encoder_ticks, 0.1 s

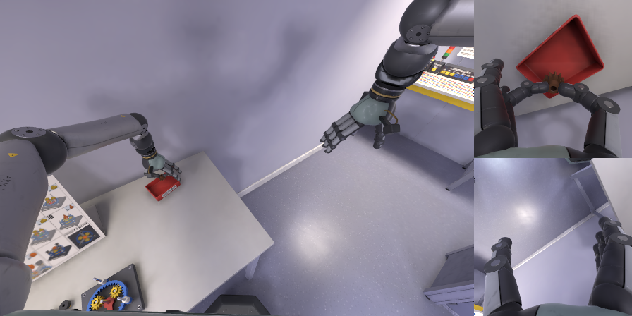R joints 142 41 -138 100 -75 34 47, 528 -326 396, 0 0 -100, 0 100 0, 126, tips 0 -75 145, 23 74 147, 0 74 147, -23 74 147. L joints 86 35 -116 56 -63 14 33, 636 368 73, 0 -3 -100, -14 99 -3, 11, tips 0 16 128, 23 -78 145, 0 -13 130, -23 -78 145. Torso joints 868. Base. Camera 136 2 745, 68 2 -73, 2 -100 0
3664,2518,480,3185,1189,2438,2583,126,0,-75,145,23,74,147,0,74,147,-23,74,147,3025,2448,728,2685,1333,2206,2423,11,0,16,128,23,-78,145,0,-13,130,-23,-78,145,868,0,0,2048

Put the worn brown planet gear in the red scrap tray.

3664,2518,480,3185,1189,2438,2583,126,0,-75,145,23,74,147,0,74,147,-23,74,147,3014,2442,728,2677,1341,2204,2423,0,0,11,126,23,-78,145,0,-5,126,-23,-78,145,868,0,0,2048
